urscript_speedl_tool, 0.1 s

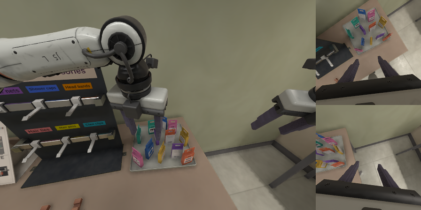R 385 265 261, 11 91 39, 96 0 -27, 73. L -39 261 236, 4 99 17, 97 0 -25, 74. Base. Head 2 33. Camera 585, 0 55 84, 100 0 0

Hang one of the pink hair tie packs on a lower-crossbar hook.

speedl(in_tool([0.000, 0.000, 0.000, 0.00, 0.00, 0.00]), a=5) # right
rq_move(110) # right
speedl(in_tool([0.000, 0.000, 0.000, 0.00, 0.00, 0.00]), a=5) # left
rq_move(108) # left
set_base([0.000, 0.000, 0.58])
set_head([0.00, 0.00])
